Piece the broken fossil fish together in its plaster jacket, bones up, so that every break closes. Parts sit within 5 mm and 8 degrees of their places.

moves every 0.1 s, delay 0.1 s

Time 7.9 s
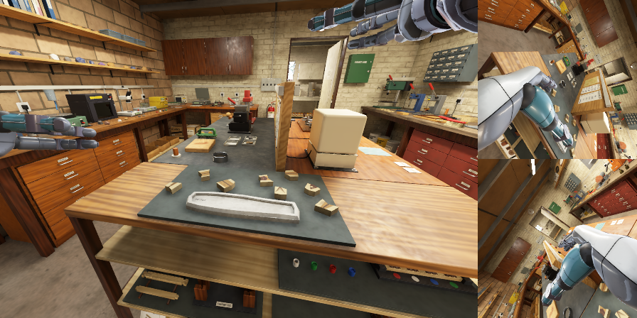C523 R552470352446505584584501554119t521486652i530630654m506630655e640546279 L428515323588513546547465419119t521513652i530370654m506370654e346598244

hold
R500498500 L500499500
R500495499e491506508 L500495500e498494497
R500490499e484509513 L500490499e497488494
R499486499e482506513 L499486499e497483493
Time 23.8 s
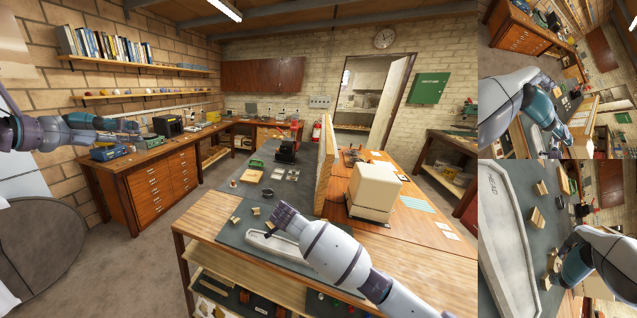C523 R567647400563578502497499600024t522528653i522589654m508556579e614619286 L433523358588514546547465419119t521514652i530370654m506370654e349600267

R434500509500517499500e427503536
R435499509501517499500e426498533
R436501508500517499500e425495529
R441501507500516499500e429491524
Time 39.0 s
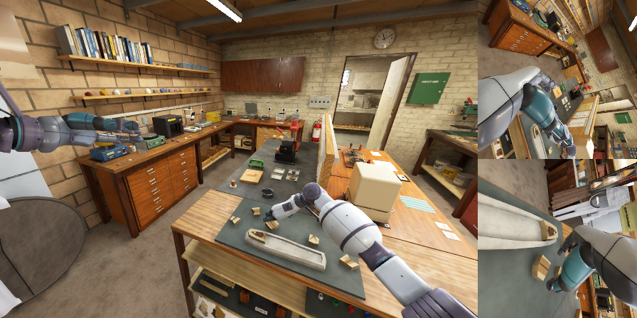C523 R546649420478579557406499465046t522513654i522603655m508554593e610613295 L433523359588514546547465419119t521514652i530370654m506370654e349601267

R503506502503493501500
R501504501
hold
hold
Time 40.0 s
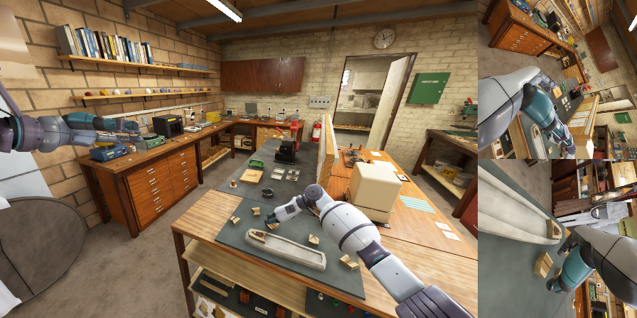C523 R546651421472576558410499457046t522513654i522603655m508554593e608613296 L433523359588514546547465419119t521514652i530370654m506370654e349601267

R500514500t500501500i500499500
R500516500
R500515500t500504500i500496500m500500499
R500512500t500501500i500499500m500500501
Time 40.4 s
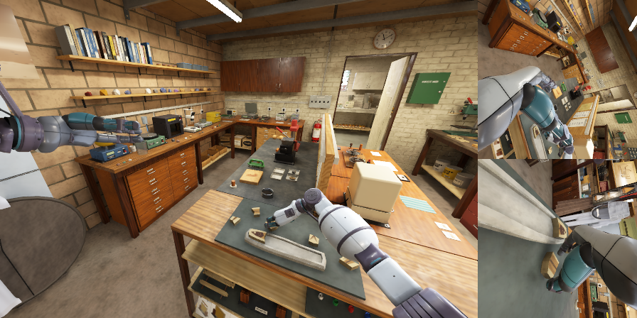C523 R546657421472576558410499457044t522514654i522603655m508554592e606614296 L433523359588514546547465419119t521514652i530370654m506370654e349601267

R499508500t500503500i500497500m500500501
Rt500506500i500494500
Rt500509500i500491500
Rt500502500i500498500
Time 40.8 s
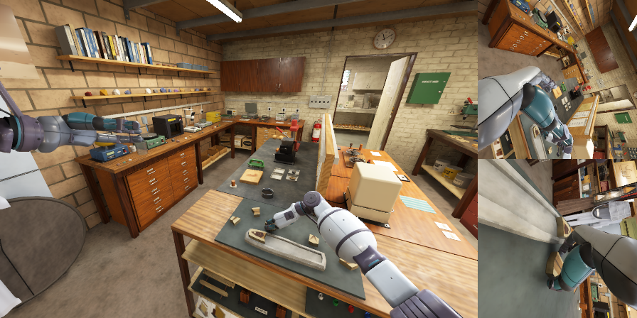C523 R546660421472576558410499457037t522519654i522597655m508554593e605616295 L433523359588514546547465419119t521514652i530370654m506370654e349601267

Rt500505499i500494499m500500497
Rt500509498i501490498m500499496
Rt500511498i501489498m500499496
Rt500512499i501488499m500500496
Rm500500496
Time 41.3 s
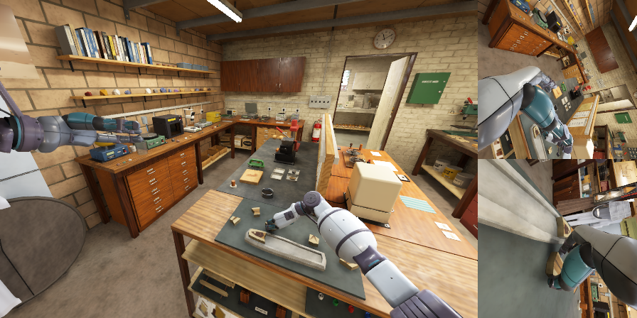C523 R546660421472576558410499457033t522521653i522594654m508554589e605616295 L433523359588514546547465419119t521514652i530370654m506370654e349601267

R500499500t501512499m500500496
R500494500m500500496
R500488500
R500478499501501500500m500500496
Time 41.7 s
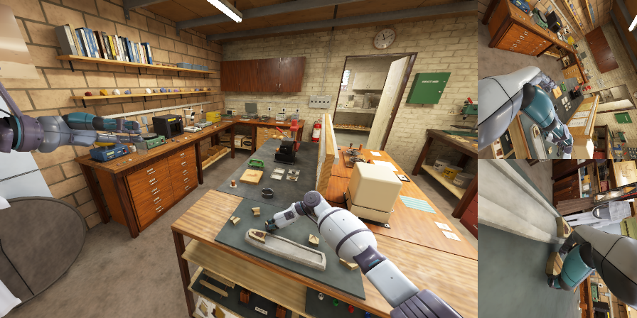C523 R546659421472577558410499457032t522521653i521594655m509554584e605615295 L433523358588514546547465419119t521514652i530370654m506370654e349601267

R499472498500502500500e512492498
R499473497500507500500t500512498m500501497
R498479495500513500500
R495490491500521500500
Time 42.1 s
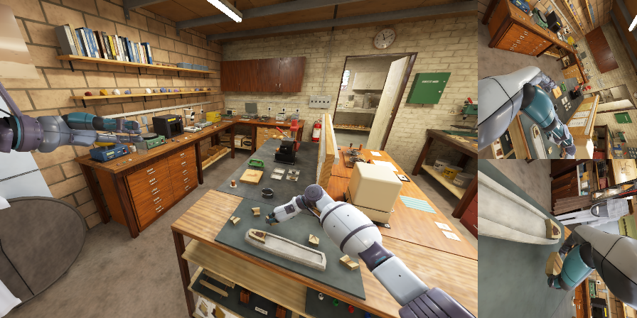C523 R546649421475576560408500461033t522521653i521594655m509554580e610613294 L433523358588514545547465419119t521514652i530370654m506370654e349601267

R493495489500528500500
R492498487501531501500
R491498487502531501500
R491499487501531501500
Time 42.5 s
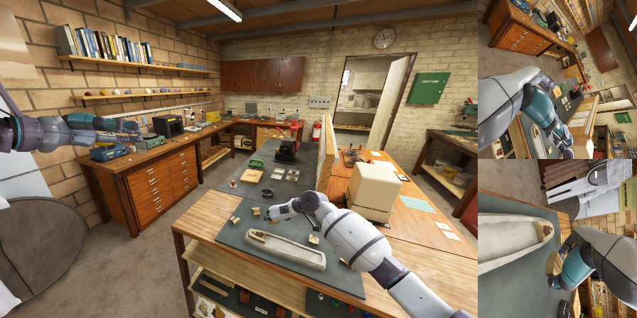C523 R545647417499577564400500498033t522521653i521594655m509555579e617618285 L433523358588514545547465419119t521514652i530370654m506370654e349601267

R490499488501532501500
R490500489501534500500e471533488
R491499490501535499500
R491498490501536499500
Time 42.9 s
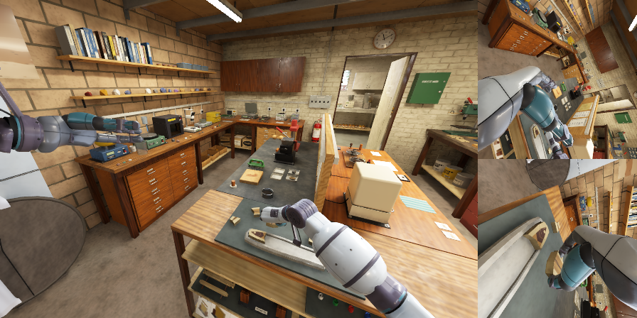C523 R543647411527577558410499543033t522521653i521594655m509555579e612627278 L433523358588514545547465419119t521514652i530370654m506370654e349601267

R492498490502536499500
R492500490501536499500
R493500491501536499500
R493499491500537498500e456502518
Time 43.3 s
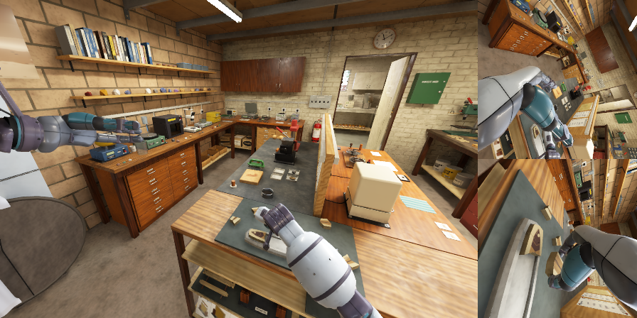C523 R541647407551577538442498582033t522521653i521594655m509555579e592639278 L433523358588514546547465419119t521514652i530370654m506370654e349601267

R494500491500537498500e463494524
R495498492500536498500e459492524
R495501491499536499500e453494520
R495499492500534499500e455492519
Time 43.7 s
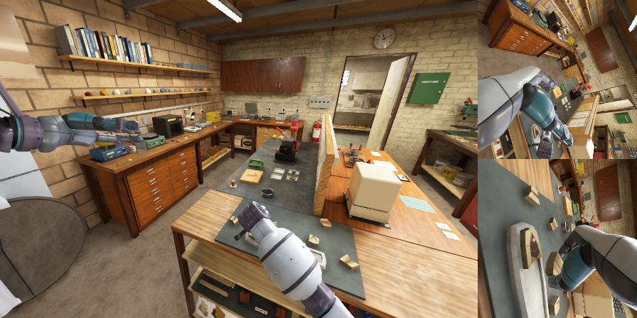C523 R539647401563577508490498600033t522521653i521594655m509555579e575639286 L433523359588514546547465419119t521514652i530370654m506370654e349601267

R495502493500530499500
R497505494499524499500
R498504496499517499500
R499504497499510499500
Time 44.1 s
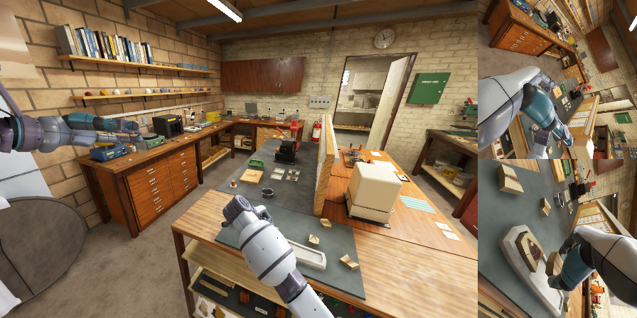C523 R538647397560578481533498594033t522521653i521594655m509555579e559636292 L433523358588514546547465419119t521514652i530370654m506370654e349601267

R500504498
hold
hold
hold
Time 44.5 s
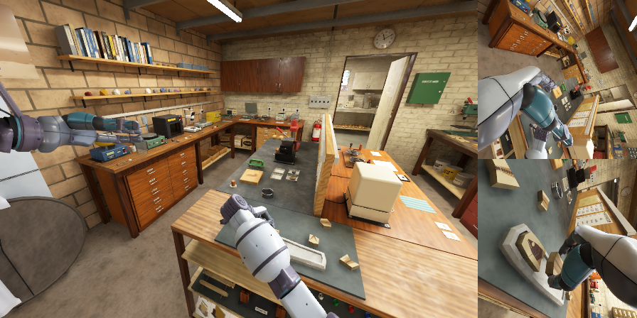C523 R537649396558577475541498591033t522521653i521594655m509555579e556635293 L433523358588514546547465419119t521514652i530370654m506370654e349601267

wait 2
R499500501
R498500501500501500500
R498502501
R498504500
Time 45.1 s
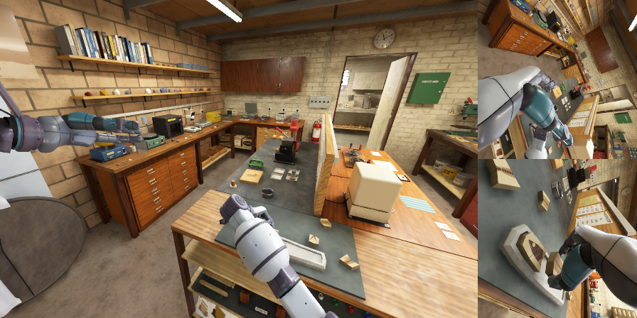C523 R537649397558577474542499591033t522521653i521594655m509555579e555635293 L433523358588514546547465419119t521514652i530370654m506370654e349601267

R499507500
R499509500
R499511500
R498512500
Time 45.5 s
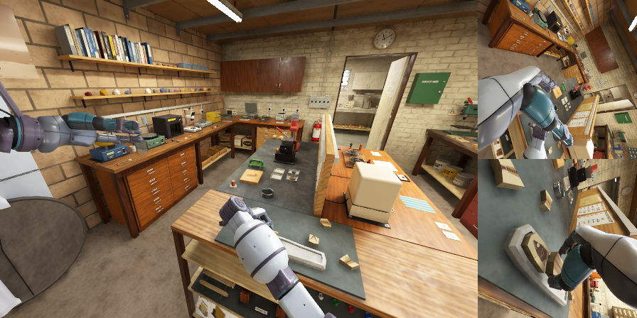C523 R536652397558577474542499591033t522521653i521594655m509555579e555636293 L433523358588514546547465419119t521514652i530370654m506370654e349601267

R497510501
R497508501
R498505501
R500504500
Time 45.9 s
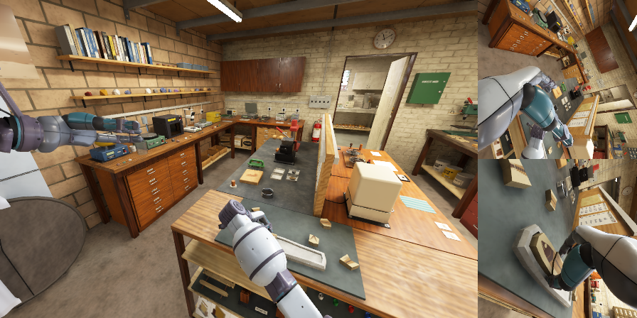C523 R535656397558577474542499591033t521521653i521594655m509555579e553636292 L433523358588514546547465419119t521514652i530370654m506370654e349601267

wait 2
R500501500
hold
Rt500509499i501491499m500501499
Rt500503500i500497500m500500499
Rt500499500i500501500m500499500
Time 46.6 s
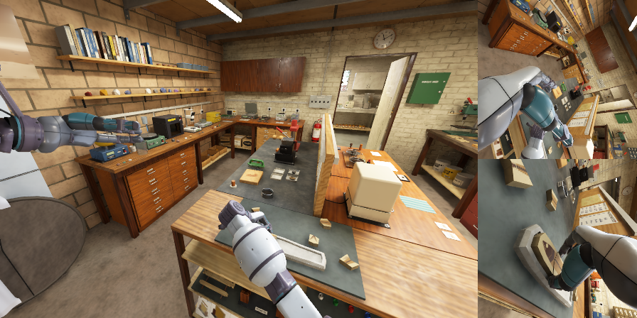C523 R535657397558577474542498591034t521521653i521594655m508556579e553637292 L433523359588514546547465419119t521514652i530370654m506370654e349601267

R500500500499500500500m500499501
R501498500i500501500
R501495501t500499500i500501500
R500490501t500497500i500503500
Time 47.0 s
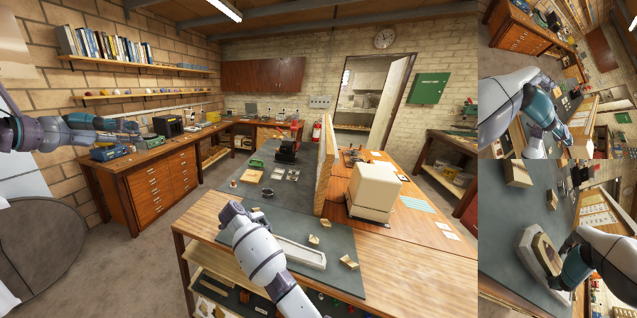C523 R535656397559577474542499591036t521519653i521596655m509555580e553636292 L433523358588514546547465419119t521514652i530370654m506370654e349601267

R499484502t500493500i500507500m500500504
R499481504500498501500i500507500m500500507
R497484514501495502500t501496500m500499509
R495489526501492503500t501499500i500501500m500500507e509484516
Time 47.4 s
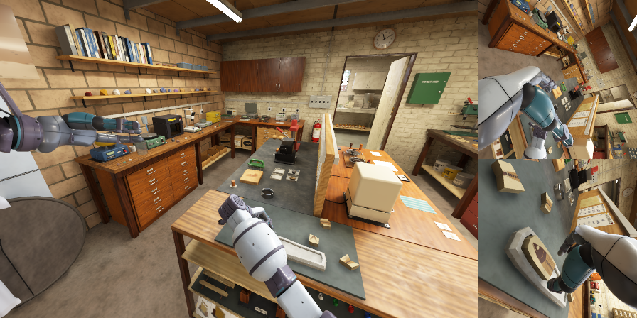C523 R535650399558577475540499592045t520513653i521603655m509554585e553635294 L433523358588514546547465419119t521514652i530370654m506370654e349601267

R492495540501487505500m500500506e513477522
R491498553502483506500e508476522
R490501561502480508500e500476521
R488501563501478509500e503471523
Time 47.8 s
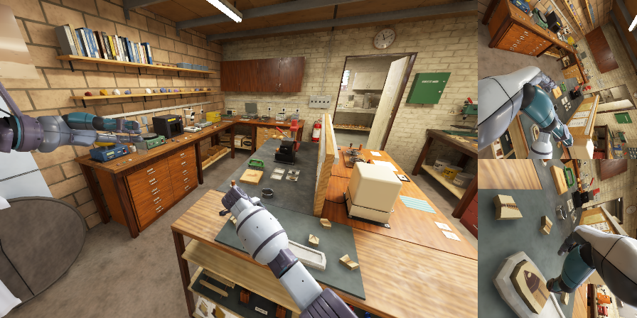C523 R531648417557581488521500598046t521512653i521603655m509554592e556626302 L433523358588514546547465419119t521514652i530370654m506370654e349601267

R489501560501479509500e506467524
R491503553502482508500e502469521
R494507540501486507500e502476516
R495507528501490505500e504482512
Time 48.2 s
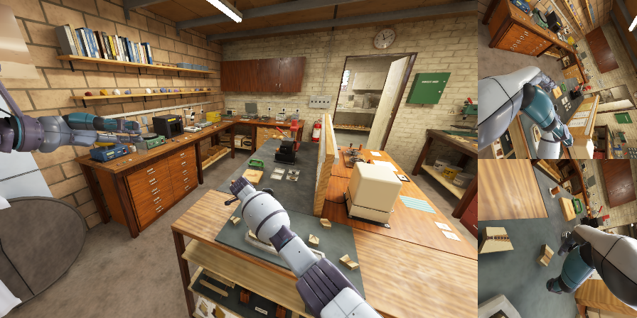C523 R527649442550586501495501600045t521513653i521603655m508554592e555612312 L433523359588514546547465419119t521514652i530370654m506370654e349601267

R498506515501494504500e506491506
R500503506
hold
hold
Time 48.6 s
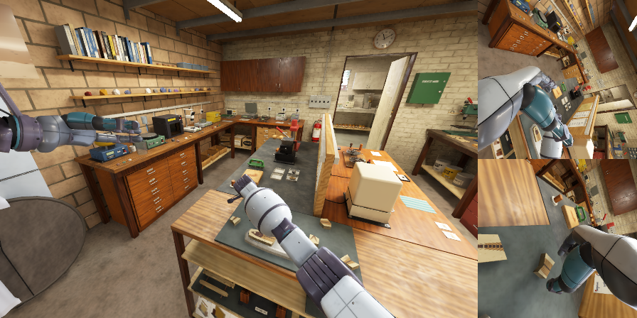C523 R526651447547588505488501599045t521513653i521603655m508554592e556606316 L433523358588514546547465419119t521514652i530370654m506370654e349601267

hold
R500501500
hold
hold
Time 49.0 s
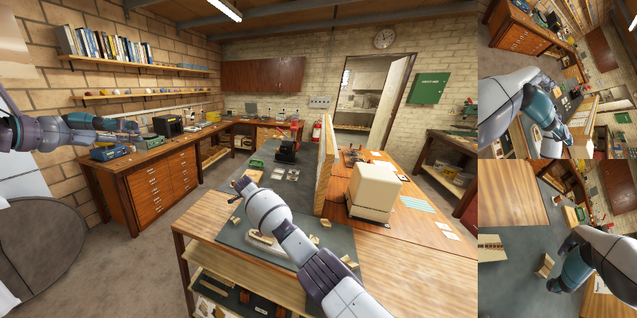C523 R526651447546588506488500599045t521513653i521603655m508554592e556607316 L433523358588514546547465419119t521514652i530370654m506370654e349601267

hold
R499502500
R499505500501500499500
R499510500
R499514500501499500500t500502500i500499500
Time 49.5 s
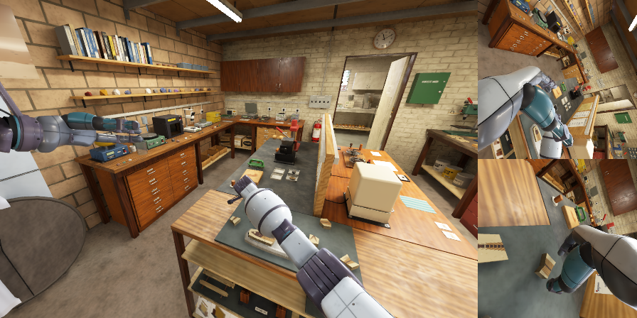C523 R526652447547588506488500599045t521513653i521603655m508554592e556607315 L433523358588514546547465419119t521514652i530370654m506370654e349601267

R499516500e502501499
R500515500t500506500i500496500m500500499e505497501
R500510500t500503500i500498500m500500501e503496502
R500508499t500505500i500495500m500500501
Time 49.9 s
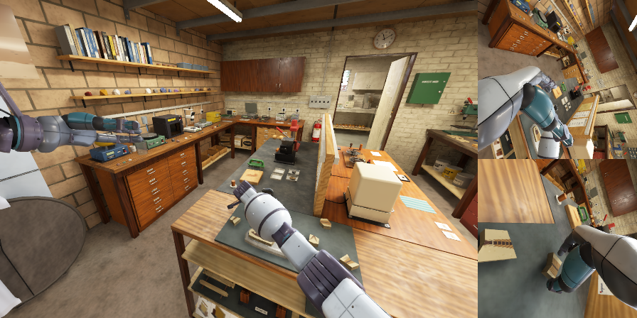C523 R525658447547588507487499599042t522515653i521601655m508554592e556608315 L433523358588514546547465419119t521514652i530370654m506370654e349601267

Rt500504500i500495500
Rt500504500i500495500
R500500500t500504500i501494500
Rt500499500i500498500
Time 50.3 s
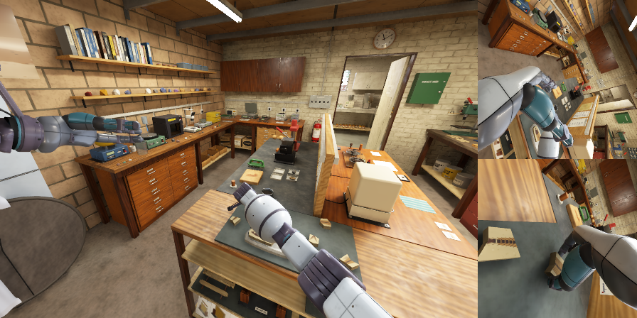C523 R525660447547588507487499599035t522520653i521596655m509554593e556608315 L433523359588514546547465419119t521514652i530370654m506370654e349601267

Rt500504499i500495499m500500499
Rt501509499i501491499m500499496
Rt501512498i502488498
Rt501511499m500500496
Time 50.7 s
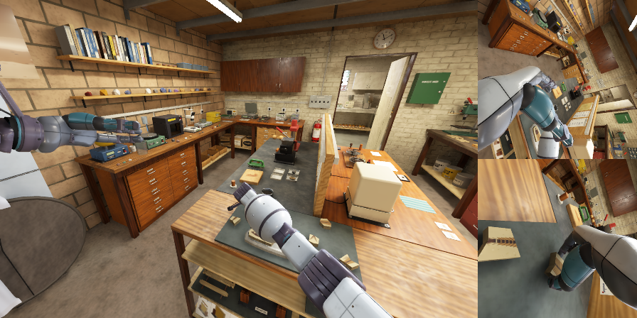C523 R525660447547588507487499599033t522521653i521594655m509554591e556608315 L433523359588514546547465419119t521514652i530370654m506370654e349601267

R500499500t500512498i501488498m500500496
R500495500t501512499m500500496
R500488500m500500496
R500477500m500500496
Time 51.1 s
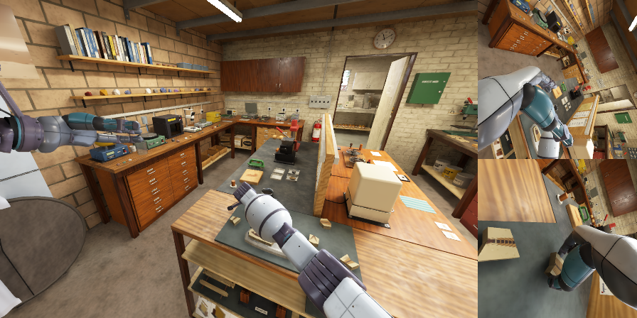C523 R525659447547588507487499599032t522521653i521594654m509553586e557608315 L433523359588514546547465419119t521514652i530370654m506370654e349601267

R501470498500498500500
R503472494500492500500m500500496
R505480488499485500500
R508490480499478500500
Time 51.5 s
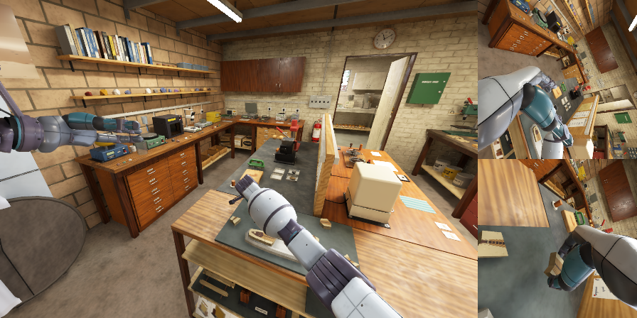C523 R526648446546588511479499598032t522521653i521594654m509554581e562607315 L433523359588514545547465419119t521514652i530370654m506370654e349601267

R511496475499471500500t500513498m500502499e556517479
R513500471499466500500
R514499470499464500500
R514500469499463501500
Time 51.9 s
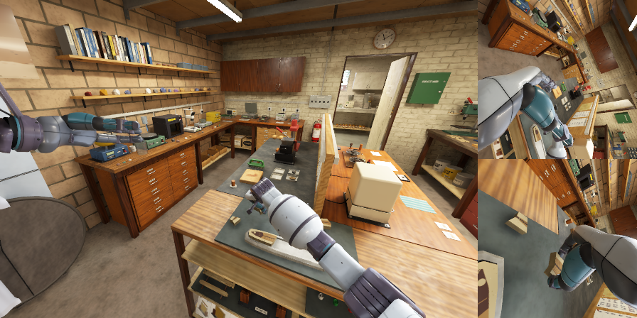C523 R530646436539587529440500580033t522521653i521594654m509555579e583614307 L433523358588514545547465419119t521514652i530370654m506370654e349601267

R515500470498463501500
R515501470498463501500
R515501471498463502500
R516502472498463501500
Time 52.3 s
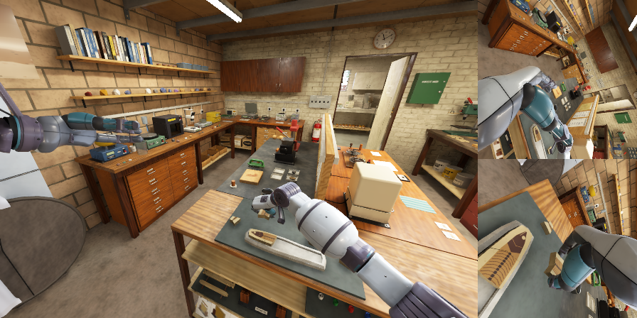C523 R535646424519587545408501538033t522521653i521594654m509556579e605613298 L433523358588514545547465419119t521514652i530370654m506370654e349601267

R516500473498463501500
R515500473498463501500
R515500473497463501500
R513500473497462501500
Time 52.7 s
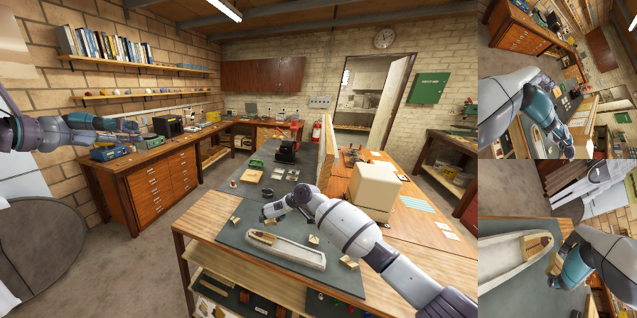C523 R540646412494588548401501485033t522521653i521594654m509556579e615609293 L433523358588514545547465419119t521514652i530370654m506370654e349601267

R514500474498462501500
R514500475498463500500
R513501475498463500500
R511501477498466500500
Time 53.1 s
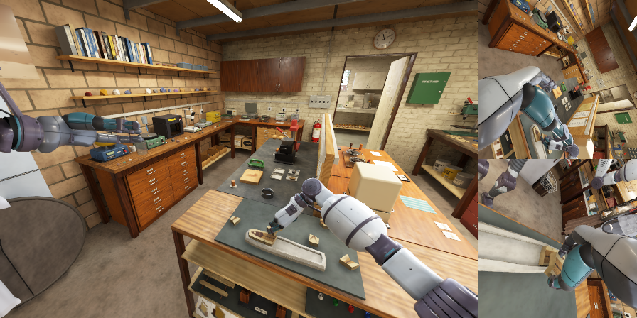C523 R545646400470588537423501436033t522521653i521594654m509556579e615606295 L433523358588514546547465419119t521514652i530370654m506370654e349601267

R510503480498470499500
R508505485498477499500
R505505491498484499500
R502505495499492499500
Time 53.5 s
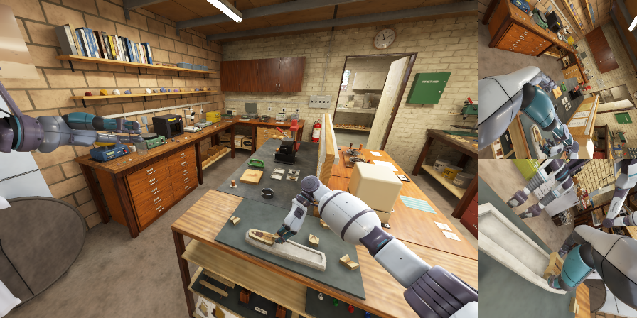C523 R548648392458588522453500412033t522521653i521594654m509556579e612603300 L433523358588514546547465419119t521514652i530370654m506370654e349601267

R500503498
hold
R501500500499500500500
hold
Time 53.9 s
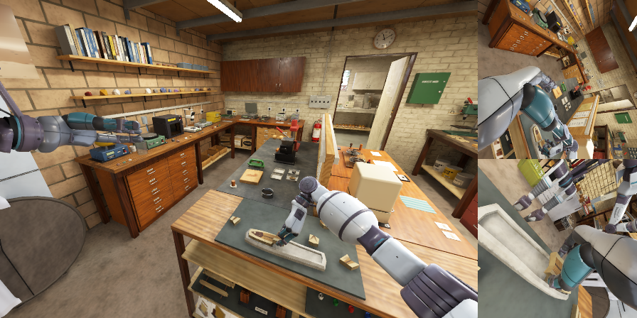C523 R548649391458588520457500410033t522521653i521594654m509556579e611602301 L433523358588514546547465419119t521514652i530370654m506370654e349601267

hold
hold
R500500500501499500500
hold
R501502500502499501500
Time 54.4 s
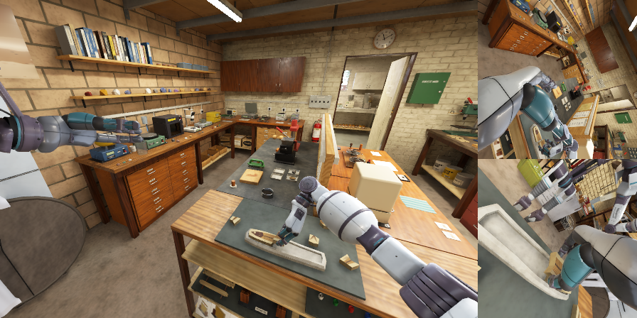C523 R548649391457588520457499410033t522521653i521594654m509556579e610602301 L433523358588514546547465419119t521514652i530370654m506370654e349601267

R501504501502499501500
R501507501
R500509500
R499511500
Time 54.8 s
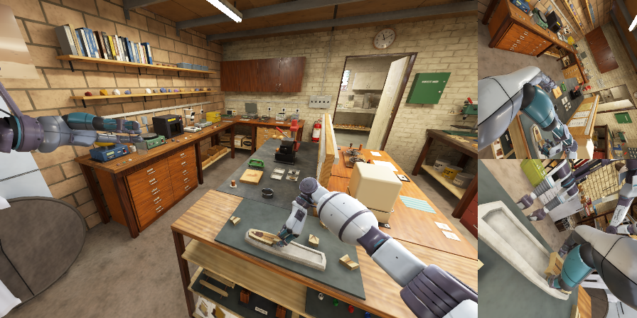C523 R549650391456587521459501409033t522521653i521594654m509556579e610603301 L433523358588514546547465419119t521514652i530370654m506370654e349601267

R498511500
R498509501
R498507501e499499501
R498505501
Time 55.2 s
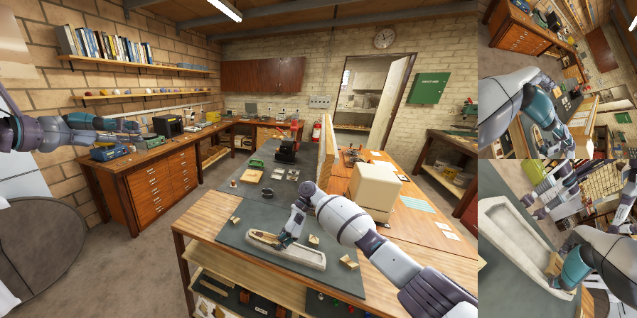C523 R548655391456587521459501409033t522521653i521594654m509556579e609604301 L433523358588514546547465419119t521514652i530370654m506370654e349601267

hold
R500503499
hold
hold
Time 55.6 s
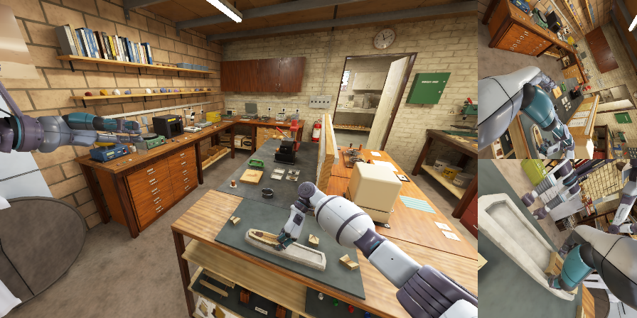C523 R548656392456587521459501409033t522521653i521594654m509556579e609604301 L433523359588514546547465419119t521514652i530370654m506370654e349601267

R500502500t500509499i501491499
Rt500503500i500497500
R500501500t500499500i500501500
R500500500
R500496500i500501500
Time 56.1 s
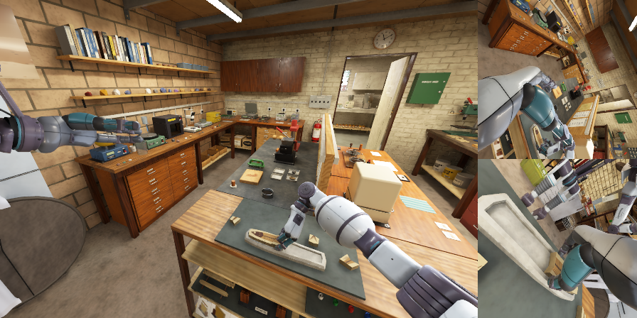C523 R548656392456587521458500409035t522519653i521595654m509556579e609604301 L433523359588514546547465419119t521514652i530370654m506370654e349601267

R500491500t500499500i500501500
R500484500t500497500i500503500
R502482501500502500500t500498500i500502500m500499503
R506485502500508501500t500496500i500505500m500499507
